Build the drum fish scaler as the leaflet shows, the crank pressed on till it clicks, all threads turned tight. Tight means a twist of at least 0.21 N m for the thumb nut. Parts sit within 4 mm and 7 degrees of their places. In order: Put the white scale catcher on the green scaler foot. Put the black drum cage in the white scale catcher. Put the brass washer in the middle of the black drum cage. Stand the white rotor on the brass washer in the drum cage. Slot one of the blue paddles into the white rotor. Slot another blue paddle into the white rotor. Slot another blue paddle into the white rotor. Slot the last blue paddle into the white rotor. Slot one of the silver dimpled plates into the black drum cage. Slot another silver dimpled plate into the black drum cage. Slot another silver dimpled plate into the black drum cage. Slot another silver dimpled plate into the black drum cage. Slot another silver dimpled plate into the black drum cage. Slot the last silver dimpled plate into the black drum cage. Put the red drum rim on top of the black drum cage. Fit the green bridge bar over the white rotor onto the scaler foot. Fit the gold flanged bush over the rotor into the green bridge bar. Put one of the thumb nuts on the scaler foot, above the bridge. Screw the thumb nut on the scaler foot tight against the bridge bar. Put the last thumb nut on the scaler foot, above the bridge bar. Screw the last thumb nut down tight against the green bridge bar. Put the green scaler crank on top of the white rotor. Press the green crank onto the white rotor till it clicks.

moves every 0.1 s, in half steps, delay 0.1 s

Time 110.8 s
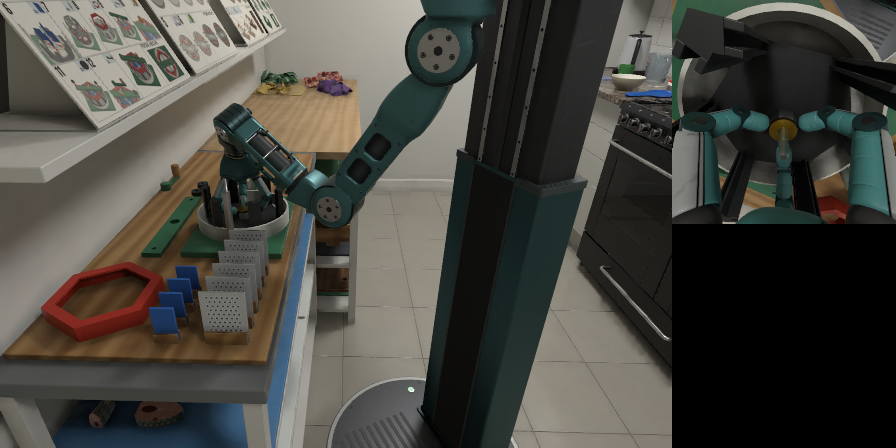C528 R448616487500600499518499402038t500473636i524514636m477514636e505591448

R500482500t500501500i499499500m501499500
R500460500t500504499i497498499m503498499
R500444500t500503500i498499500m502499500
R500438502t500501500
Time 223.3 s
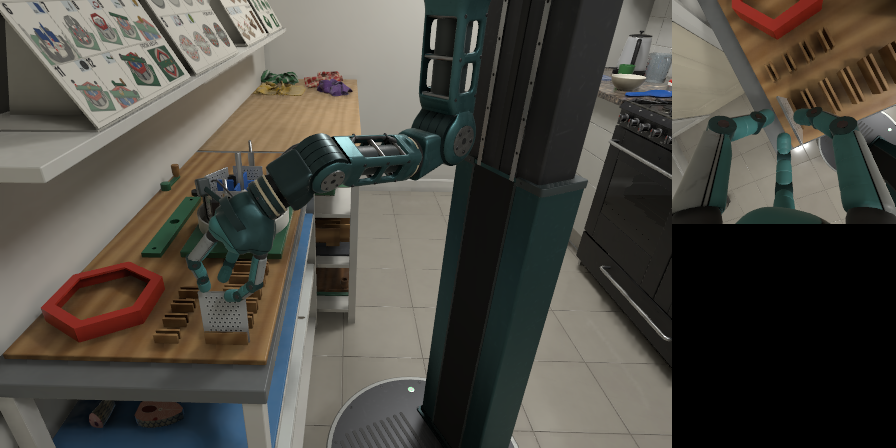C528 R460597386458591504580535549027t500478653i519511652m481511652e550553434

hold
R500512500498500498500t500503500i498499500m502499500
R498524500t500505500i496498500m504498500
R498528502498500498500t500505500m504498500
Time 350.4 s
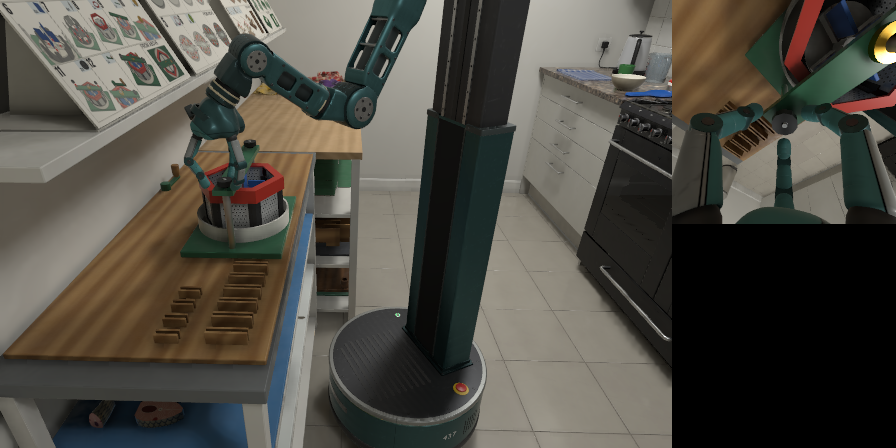C528 R448582455500600500595500532048t500465653i527516653m473515653e512554495

Rt500505500i499500500m501500500
Rt500507499i495497498m505497498
Rt500499500i504502501m496503501
Rt500503500i498499501m501499501
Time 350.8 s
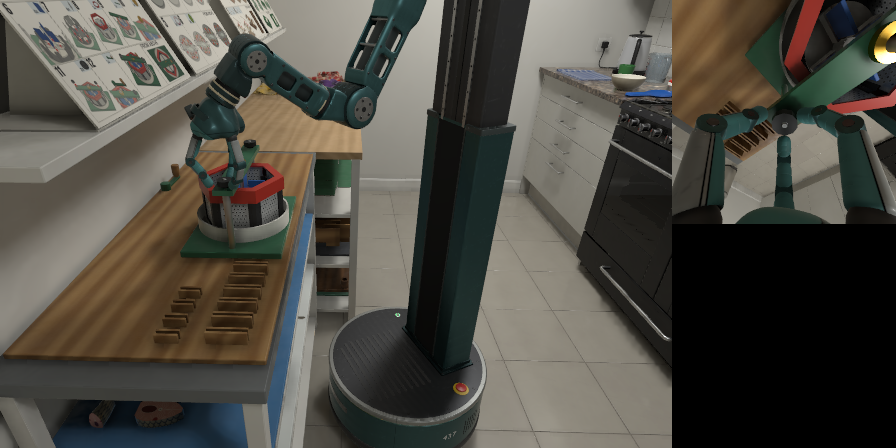C528 R448582455500600500595500532038t500470652i522513651m478513651e512554495

Rt500503501m502499502
Rt500503501m503498501
Rt500504500i496498500m504497500
Rt500505500i496498500m505497500
Rt500505500i496497500m505497500
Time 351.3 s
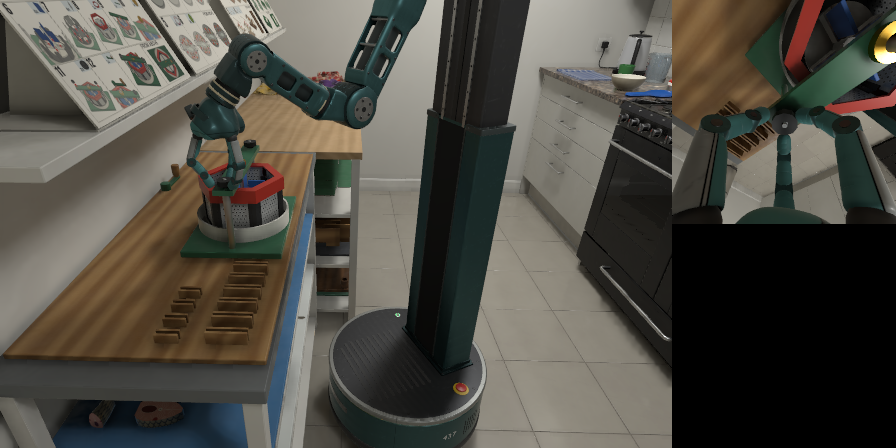C528 R448582455500600500595500532034t500472653i521512653m480512653e512554495

Rt500505500i500500499m505497500
Rt500505500i501500499m501499499
Rt500505498i492495497m508495496
Rt500513494i480489491m518490490
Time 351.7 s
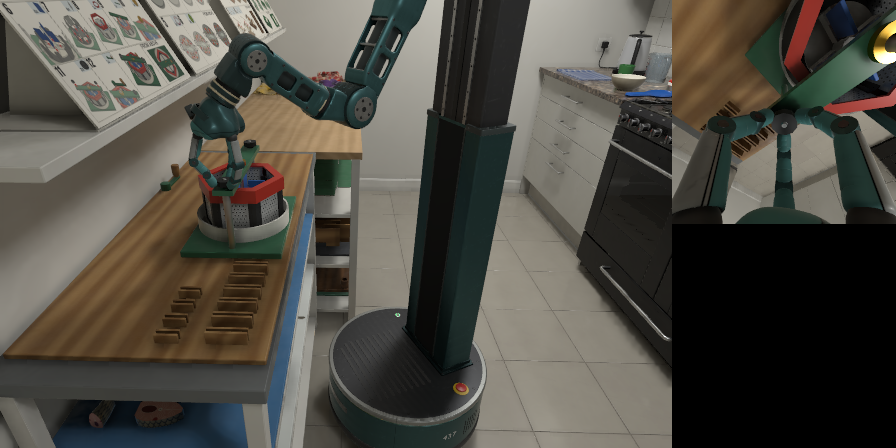C528 R448582455500600500595500532028t500478653i521512653m483510653e512554495

Rt500519490i472484484m526485483
R500500500m525486484
R500500500500508500500
R498502502500522500500
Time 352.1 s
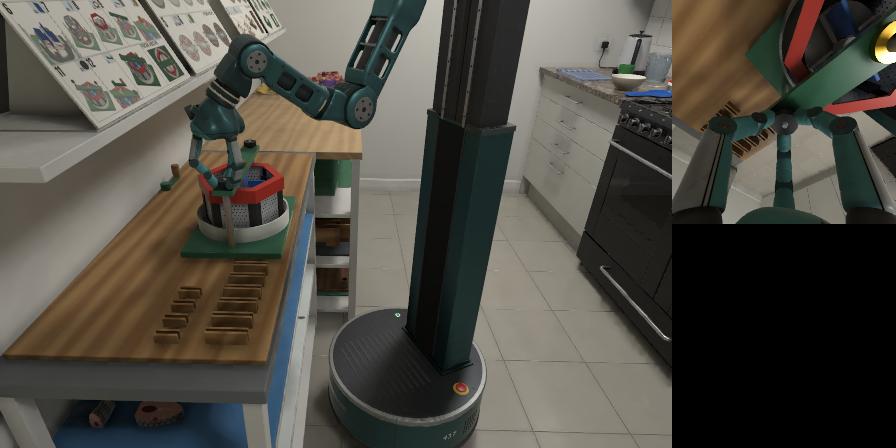C528 R448582455500600500595500531024t500480652i519511652m485509652e512554495

R498502504500532500500
R498502504502536500500t500520490i471483482m527485482
R500502504502536500500t500522488i468482479m530484479
R500502504500536500500t500525485i466480475m533482475
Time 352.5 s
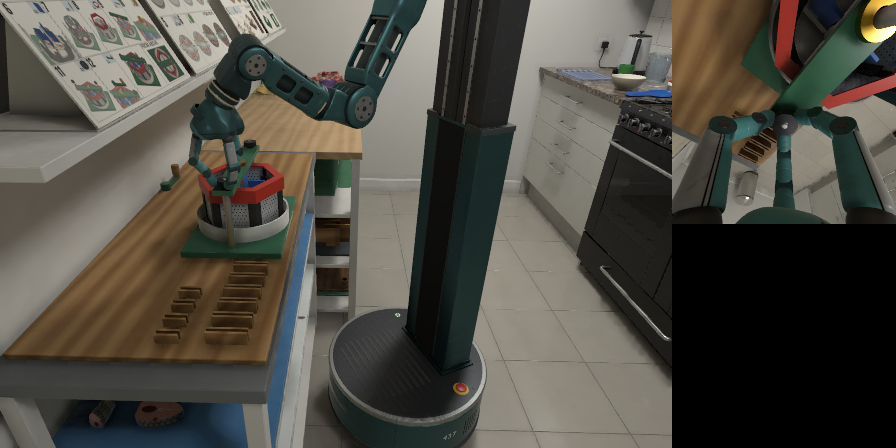C528 R448582455500600500600500506023t500480652i519511652m485509652e512553493

R500502504500538500500m532482475
R500500504500538500500t500524486m532483476
R502500504500538500500i466481476m532483476
R502500504500538500500m532483476
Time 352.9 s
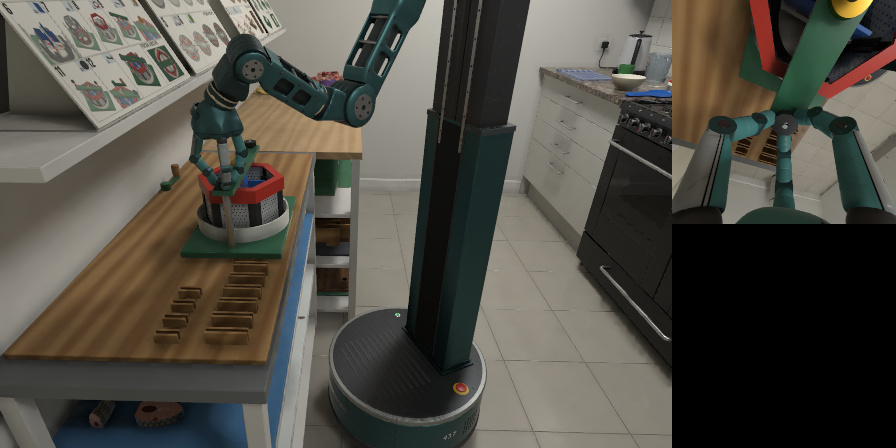C528 R447582455500600500599500483023t500480651i519511652m485509652e511552491

R502500504500538500500m532483476
R502500504502540500500m532483476
R502500504502540500500m532483476
R502500504500540500500m532483476
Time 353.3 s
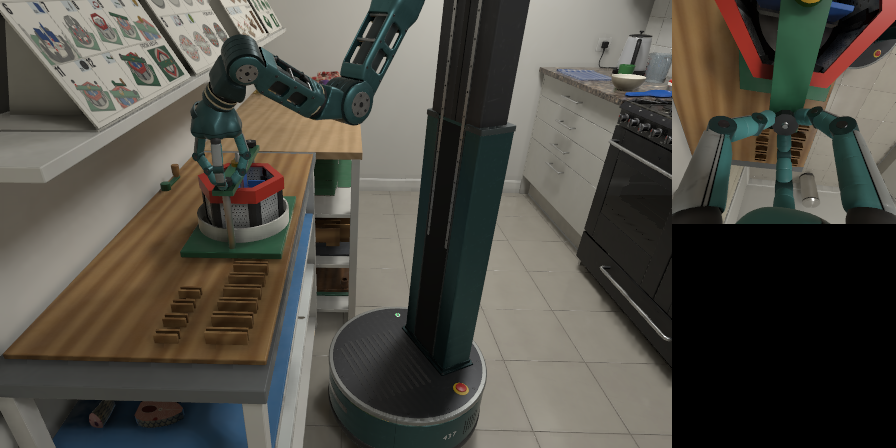C528 R447582455500600500591501459023t500480651i519511652m485509652e510550488

R504500504500540500500m532483476
R504500504500540500500m532484476
R504500504500540498500m533484476
R504500502500542498500m533484476
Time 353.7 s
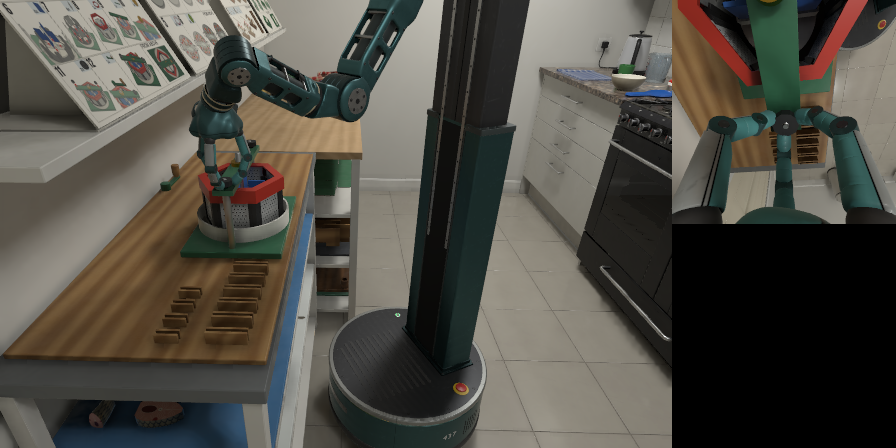C528 R447582455499600500578501437023t500480651i520511652m485509652e508548485

R506500502500534500500m533484476
R506500502500520500500m533484476
Rm533484476
Rm533484476
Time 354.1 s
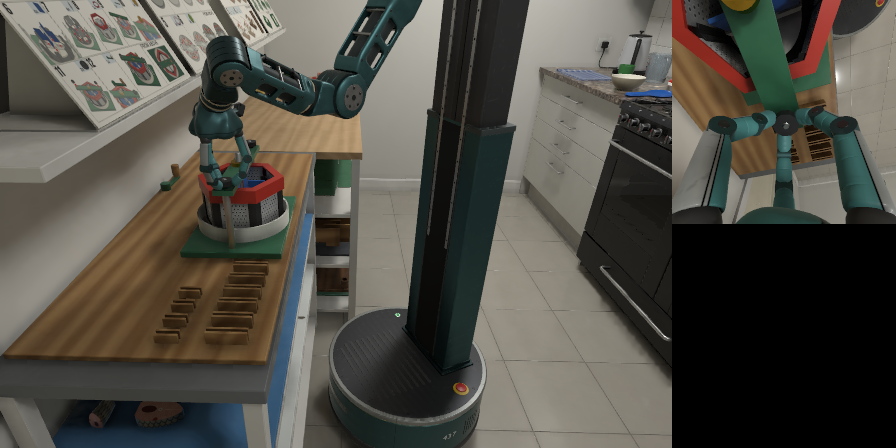C528 R447582455500600500567500426024t500480651i520512652m485509652e506546484

Ri465480475m533484476
Rt500512494i480489490m519491490
Rt500501500i499500500m501500500
Rt500499500i501500500m499500500
Rt500499500i502501500m500500499
Rt500499499i502501500m500500499
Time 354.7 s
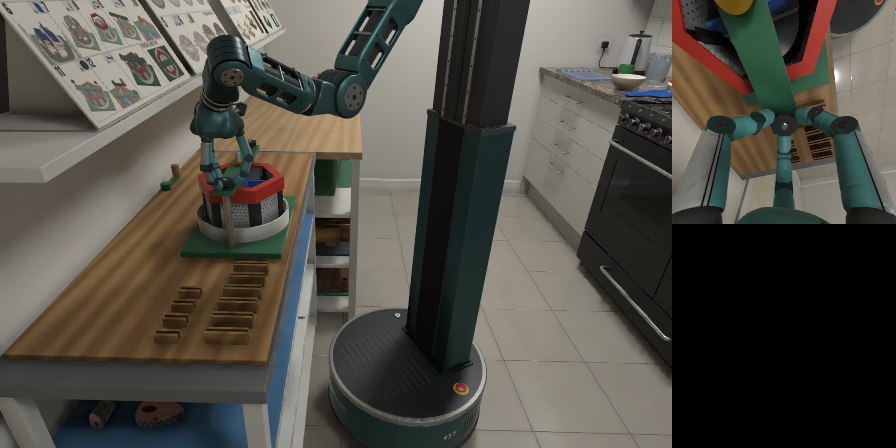C528 R447582455500600500566500425028t500478652i521512653m482511653e506546484

Rt500499499i503502500m499500499
Rt500493500i505503500m492505500
Rt500491501m490506500
Rt500493501m493504500
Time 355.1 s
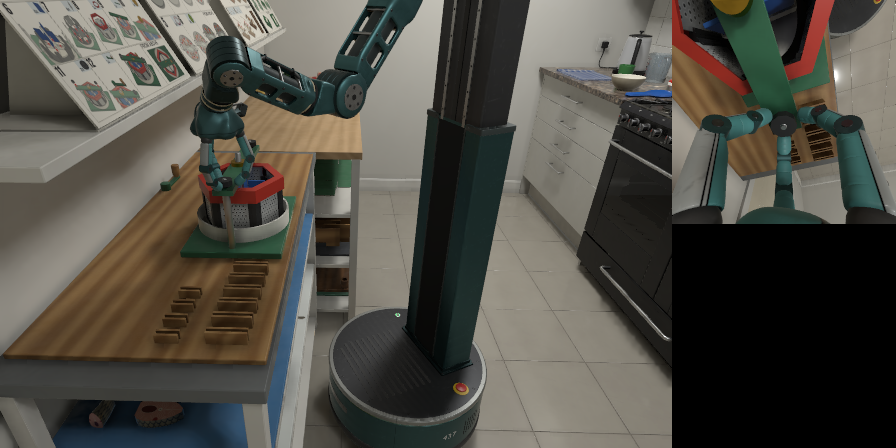C528 R448582455500600500565500424037t500473652i524514653m478513652e506546484

Rt500499501
hold
hold
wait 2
R500478500t500499500i501500500
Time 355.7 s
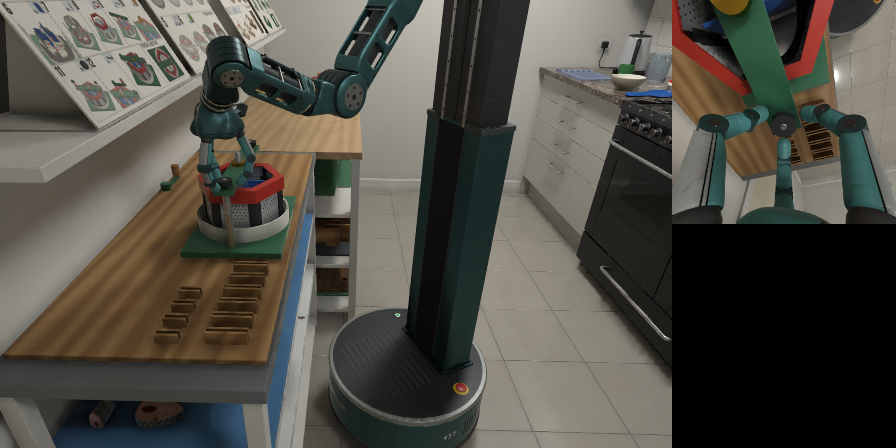C528 R448582455500600500565500424044t500470653i526515653m473515652e506546483

R498456496502500502500
R484440478508500506500
R469430460514500510500
R461426452518502510500
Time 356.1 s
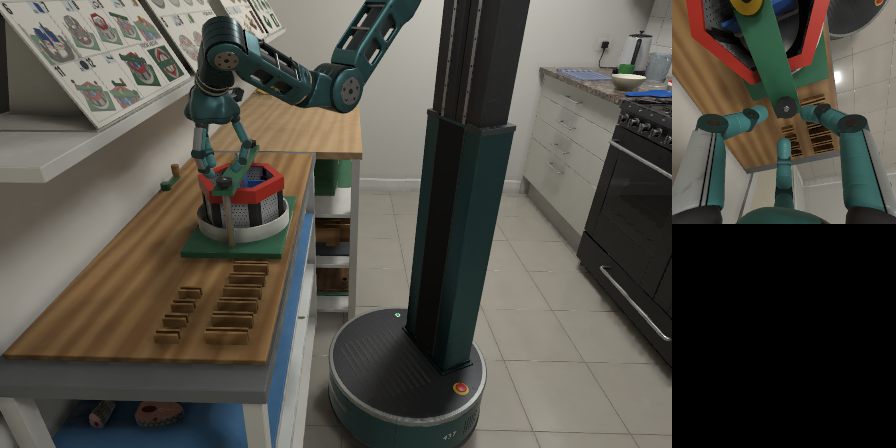C528 R445573452497600504565505424045t500469653i527516653m473515652e503542480

R461430455518502510500
R470442466514502510500
R478456478508504508500
R488476490504504504500
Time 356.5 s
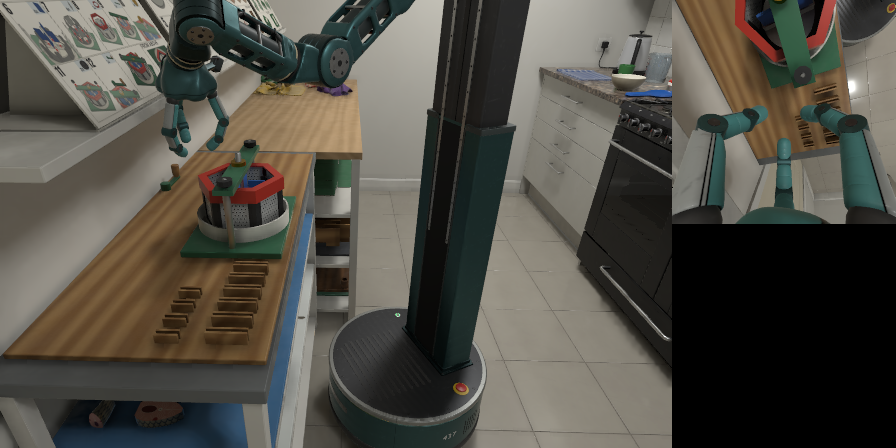C528 R438559444490598516562518424045t500469653i527516653m473515652e497527468

hold
hold
hold
hold
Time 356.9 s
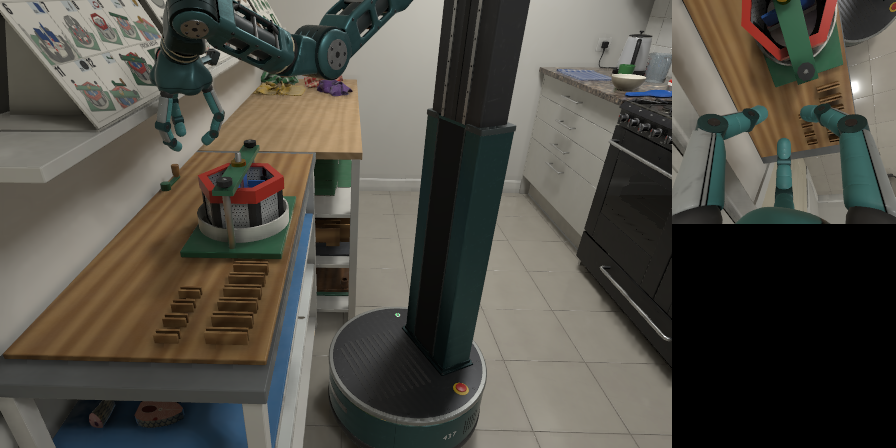C528 R437557444490598517561520424045t500469653i527516653m473515652e496523466

hold
R500506502
R500516502e502518500
R500526500e500530500
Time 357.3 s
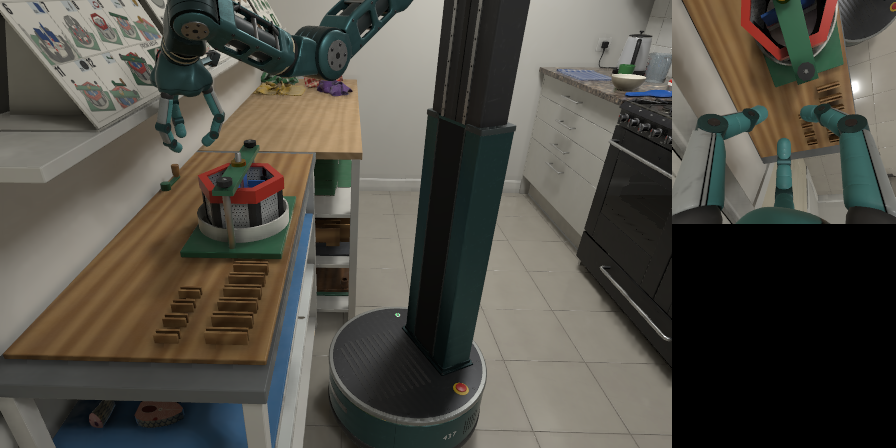C528 R437558444490598517561520423045t500469653i527516653m473515652e496524466

R500536498e500540498
R500544498e502544500
R500554500e502548502
R500554500e502548502
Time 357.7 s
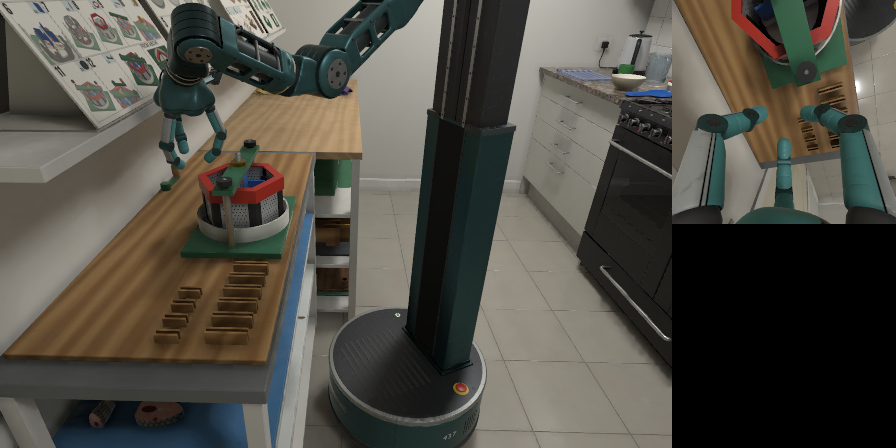C528 R437568443490598517561520423045t500469653i527516653m473515652e496534466

R500550502e502548502
R500544500e502546500
R500542500e500544500
R500542500e500544500
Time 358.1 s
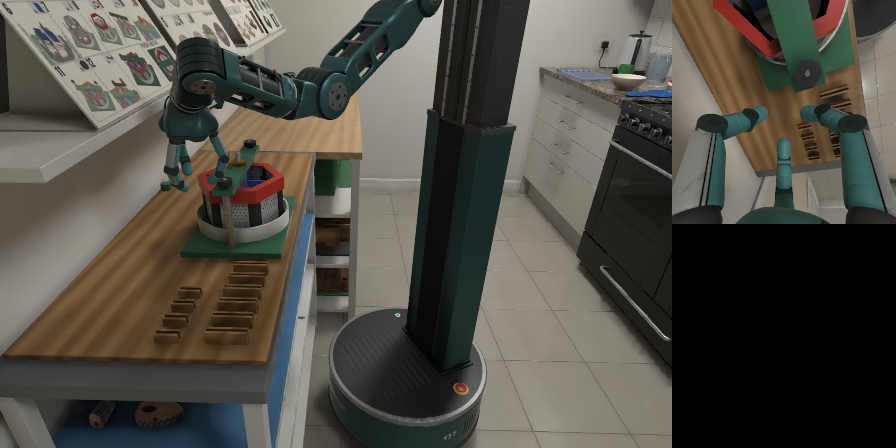C528 R437579444490598517561520423045t500469653i527516653m473515652e497544467

R500544500e500544500
R500544500e500544500
R500542500e500544500
R500544500e500546500
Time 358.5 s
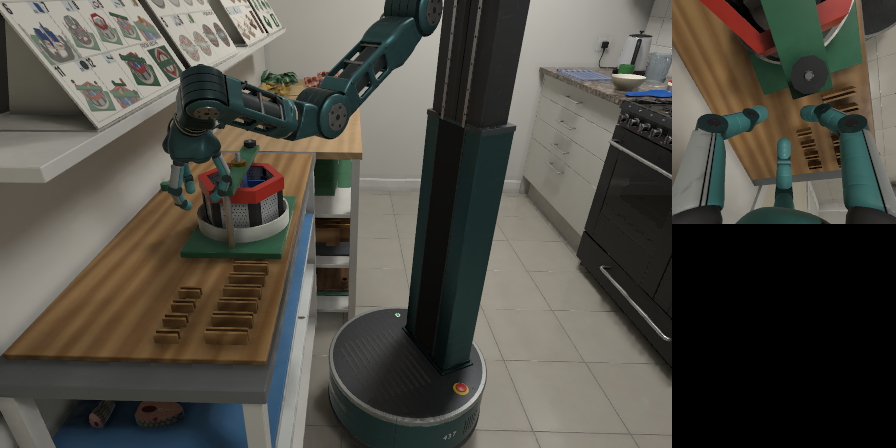C528 R437587444490598517561520423045t500469653i527516653m473515652e497552467

R500544500e500546500
R500544500e500546500
R500544500e500546500
R500544500e500546500
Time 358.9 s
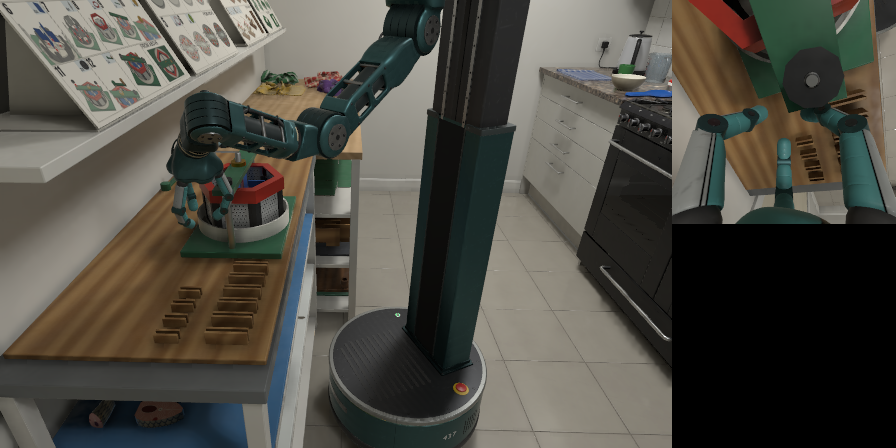C528 R437597444490598517561520424045t500469653i527516653m473515652e497561466

R500544500e500546500
R500538500e500542500
R500528500e500536498
R500516500
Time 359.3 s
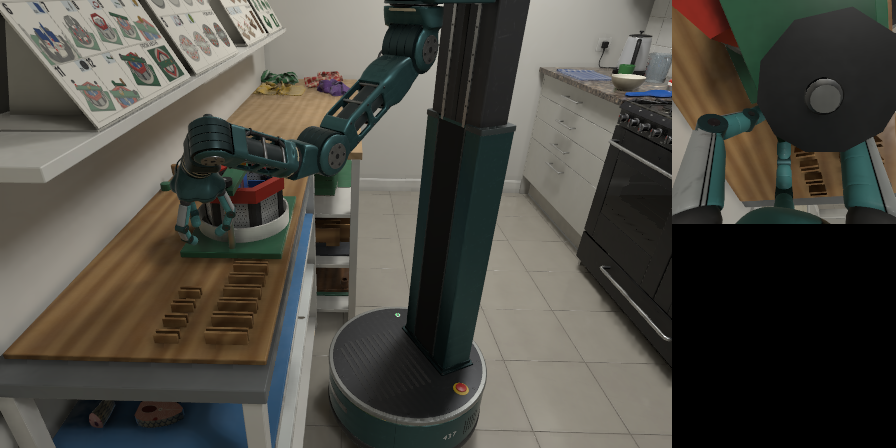C528 R437606444490598517561520424045t500469653i527516653m473515652e496571466

hold
hold
hold
hold
R484494498504502502500
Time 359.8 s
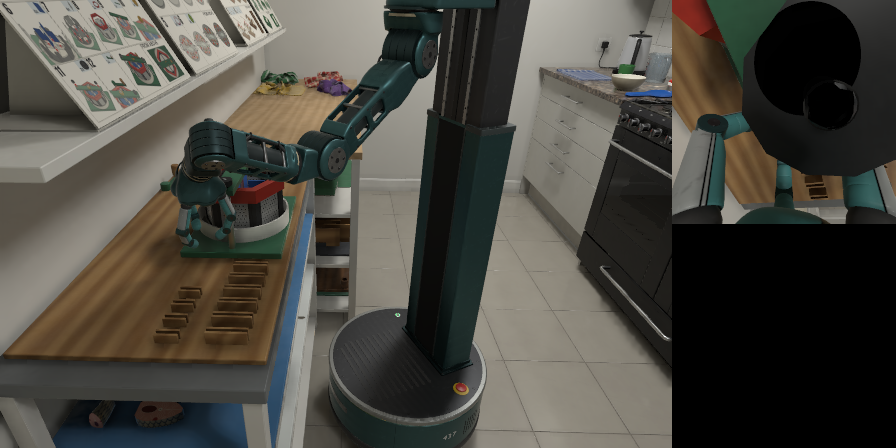C528 R437607444490598517561520423045t500469653i527516653m473515652e496573466

R468486496506504506500
R462486500508504506500
R464492506508504506500
R462498512506504506500
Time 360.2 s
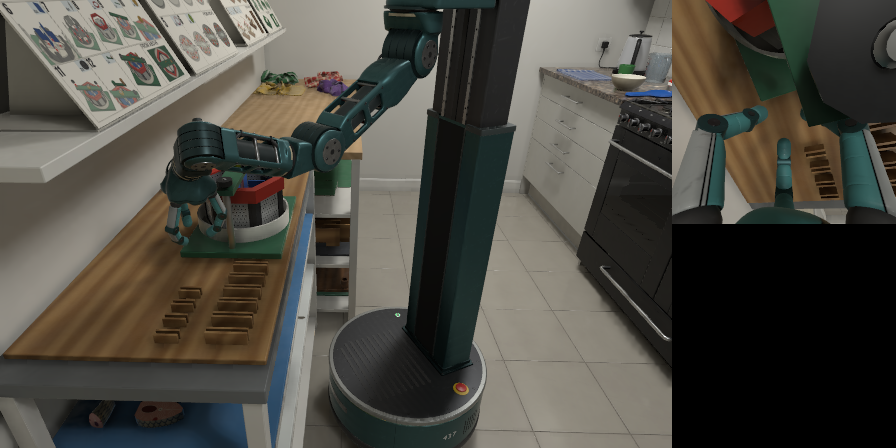C528 R430605444487597522559525423045t500469653i527516653m473515652e492565464

R460506521504504506500
R456512531504504506500
R453516541504504504500
R447522557502504504500
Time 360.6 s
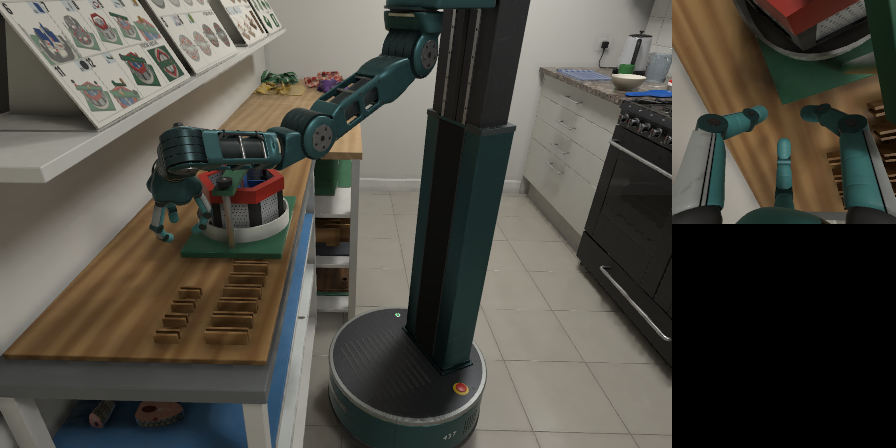C528 R423606448484595526555530422045t500469653i527516653m473515652e489561465

R443526571502504504500
R441526581502506504500
R441522583498506502500
R443520587496506500500
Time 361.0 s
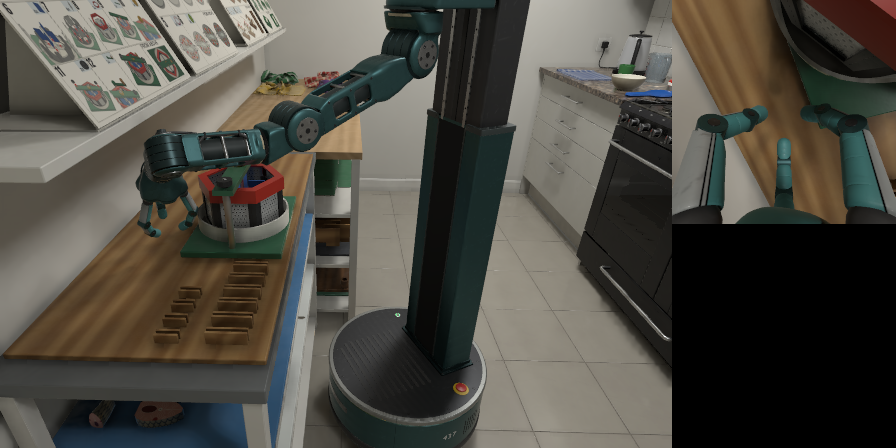C528 R411611462483594528552533421045t500469653i527516653m473515652e482559472

R447518591496506498500
R449512595494506498500
R451508595492504498500
R455508593492504500500
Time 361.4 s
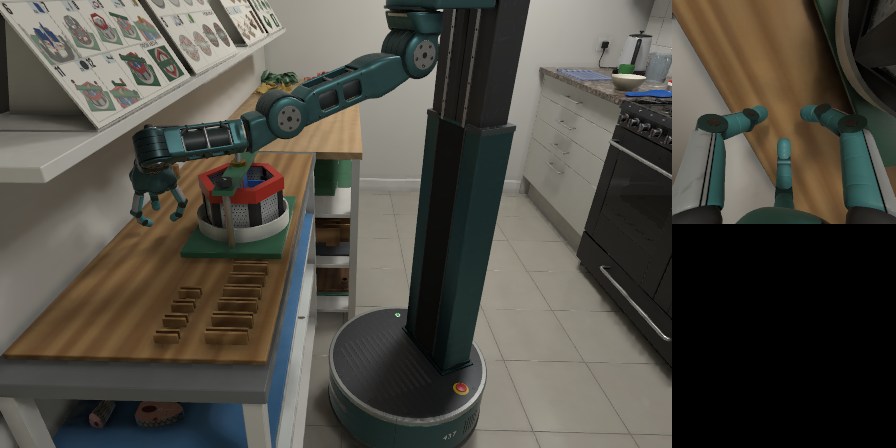C528 R399614482486596526548529418045t500469653i527516653m473515652e474555483

R461508591492504500500
R465506588490502500500
R469504588492502500500
R471504594492502502500
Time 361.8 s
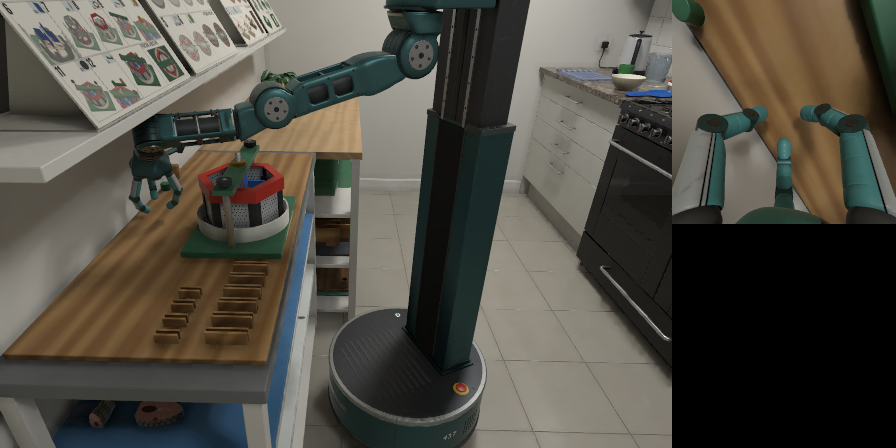C528 R390616502487597519547523415045t500469653i527516653m473515652e468554495

R473504600490502504500
R477504604490500504500
R479502602492500504500
R483500594492500506500
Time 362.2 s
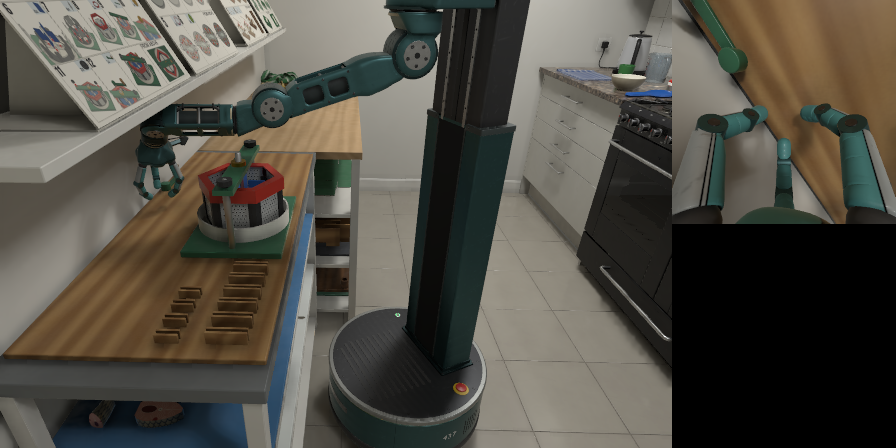C528 R385617523486598513545518413045t500469653i527516653m473515652e466557509

R489498584492500506500
R493498568494500504500
R495498548496500504500
R496498526
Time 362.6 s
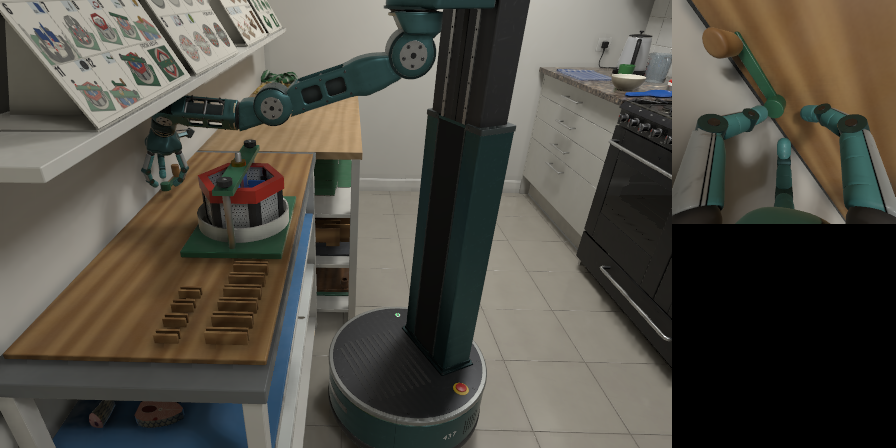C528 R382617542482598507545514412045t500469653i527516653m473515652e466559522

hold
hold
hold
hold
